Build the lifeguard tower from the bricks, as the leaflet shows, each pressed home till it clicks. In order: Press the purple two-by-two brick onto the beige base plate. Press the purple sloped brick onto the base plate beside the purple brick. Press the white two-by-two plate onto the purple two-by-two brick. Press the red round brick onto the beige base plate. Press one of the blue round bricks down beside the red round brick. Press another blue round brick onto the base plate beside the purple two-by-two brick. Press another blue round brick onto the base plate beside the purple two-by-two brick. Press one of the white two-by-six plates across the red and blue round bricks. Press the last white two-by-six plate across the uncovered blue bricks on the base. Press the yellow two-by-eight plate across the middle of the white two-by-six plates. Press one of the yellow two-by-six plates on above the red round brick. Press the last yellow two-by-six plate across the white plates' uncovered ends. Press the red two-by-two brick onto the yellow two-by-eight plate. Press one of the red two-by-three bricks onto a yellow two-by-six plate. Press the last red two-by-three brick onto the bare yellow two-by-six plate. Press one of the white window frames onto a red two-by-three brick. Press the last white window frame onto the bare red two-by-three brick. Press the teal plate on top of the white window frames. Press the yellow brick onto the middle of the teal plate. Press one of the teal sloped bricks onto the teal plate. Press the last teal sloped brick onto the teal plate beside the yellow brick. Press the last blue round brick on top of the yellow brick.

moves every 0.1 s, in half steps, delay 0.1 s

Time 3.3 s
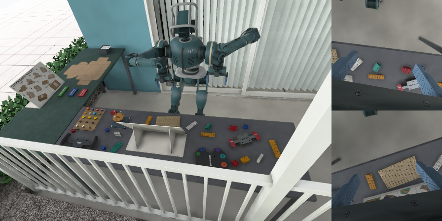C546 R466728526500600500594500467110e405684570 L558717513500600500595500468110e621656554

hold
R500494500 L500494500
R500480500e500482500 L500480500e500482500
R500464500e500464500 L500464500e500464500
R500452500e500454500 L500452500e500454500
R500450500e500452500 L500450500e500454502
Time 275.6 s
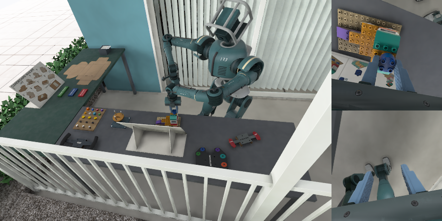C546 R482758554500600500461500592056e478680626 L478751486500600497599500487030e540686445

L502526500
L502528500
L502532500
L504536500
L504538500
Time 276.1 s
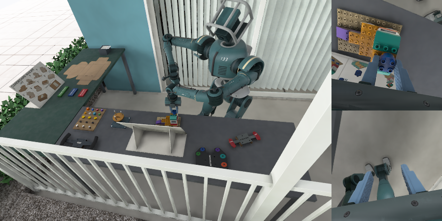C546 R483758554499600500461500592056e478680626 L478752486499600496599501487030e540687445

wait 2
L502520500
L500504500
L500502500
L500500500502500500510
L500500500500500500509
hold
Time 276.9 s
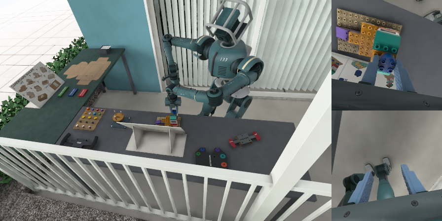C546 R482758554500600500461500592056e478680626 L478752486499600497599500487034e540687445

hold
L500498500
L500490500502500500500
L500480500
L500470500502500500500
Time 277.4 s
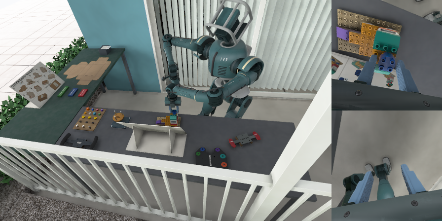C546 R482758554500600500461500592056e478680626 L478751486500600497599500487039e540686445

L504466498e504476492
L520464491502500500500
L541464480
L563470466502500500500
L580478459
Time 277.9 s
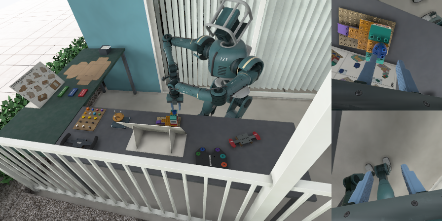C546 R482758554500600500461500592056e478680626 L484742483499600499599501487039e544681440

L588484455502500498500
L588488457502500498500e572490441
L580490461e570486451
L567492467
L547494476
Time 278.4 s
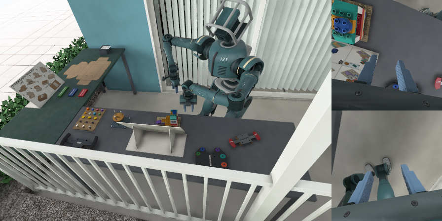C546 R482758554500600500461500592056e478680626 L506738472499600500599501487039e562678423

L529494485
L514498493
hold
hold
hold
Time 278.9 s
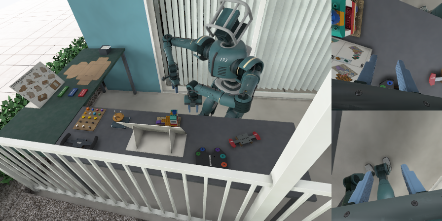C546 R482758554500600500461500592056e478680626 L512737469500600500599500487039e569678420

hold
hold
hold
hold
hold
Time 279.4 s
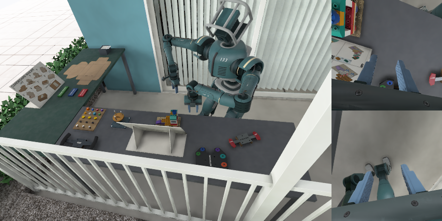C546 R482758554500600500461500592056e478680626 L512737469500600500599500487039e569678420

hold
hold
hold
hold
hold
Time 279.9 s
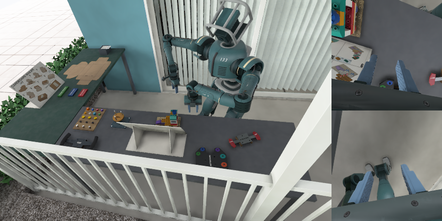C546 R482758554500600500461500592056e478680626 L512737469500600500599500487039e569678420

done
